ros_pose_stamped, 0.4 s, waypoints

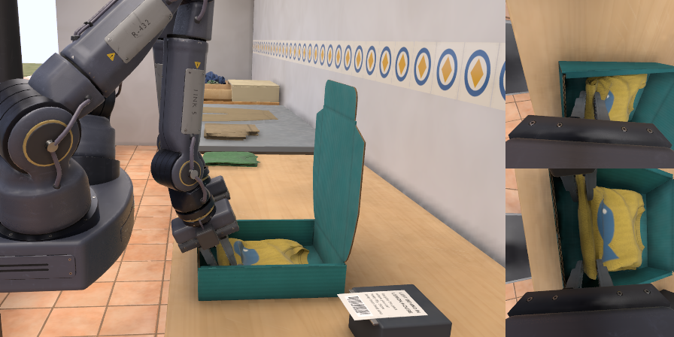R 353 -69 49, 38 25 -89, 92 -2 39, 24. L 355 61 48, 38 -9 -92, 92 -2 39, 14. Base. Camera 274 -937 458, 14 96 -25, 99 -14 3
right_pose: {position: {x: 0.3534, y: -0.0686, z: 0.0485}, orientation: {x: 0.678, y: 0.696, z: 0.229, w: 0.053}}
right_gripper: {position: 0.0244}
left_pose: {position: {x: 0.3548, y: 0.0606, z: 0.0479}, orientation: {x: 0.706, y: 0.678, z: 0.108, w: 0.170}}
left_gripper: {position: 0.0142}
base: {forward: 0.0000, left: 0.0000, turn_left: 0.000}

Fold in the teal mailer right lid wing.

right_pose: {position: {x: 0.3539, y: -0.0680, z: 0.0512}, orientation: {x: 0.683, y: 0.697, z: 0.215, w: 0.038}}
left_pose: {position: {x: 0.3547, y: 0.0600, z: 0.0506}, orientation: {x: 0.708, y: 0.681, z: 0.095, w: 0.159}}
left_gripper: {position: 0.0247}
base: {forward: 0.0000, left: -0.0001, turn_left: 0.000}
